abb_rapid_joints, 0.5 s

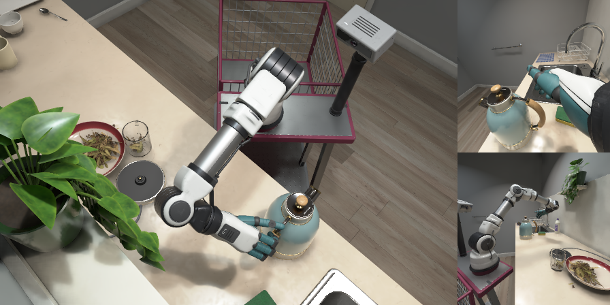R joints 2 36 -36 79 69 104 -70, 832 -160 234, -41 54 -73, 73 67 8, 0, tips 65 96 79, 23 81 105, 4 84 111, -14 78 106. Camera 1175 -284 1099, -54 5 -84, 1 100 5
MoveAbsJ [2.1,36.1,-35.5,79.1,69.0,104.3,-70.5], vmax, fine, tool0;
g_MoveTo 0.0;
Set_thumb [64.6,96.0,79.4];
Set_index [22.9,80.8,104.5];
Set_middle [4.4,84.0,111.5];
Set_ring [-13.6,78.1,105.6];

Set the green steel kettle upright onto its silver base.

MoveAbsJ [3.4,40.8,-32.0,73.9,71.6,103.6,-68.4], vmax, fine, tool0;
Set_thumb [64.7,95.9,79.4];
Set_index [22.6,81.0,105.1];
Set_middle [4.4,83.9,111.4];
